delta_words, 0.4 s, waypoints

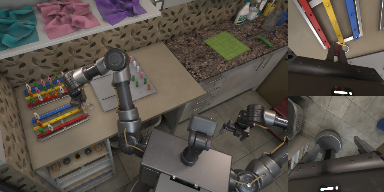R 571 1095 519, 0 100 0, 94 0 -34, 110. L -313 1050 656, 0 100 0, 7 0 100, 11. Base. Camera 1977, 4 81 58, 100 -6 0

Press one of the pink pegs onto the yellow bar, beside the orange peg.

R right 0 L left 122 up 5 near 57 ccw 26 close 11 B500500500
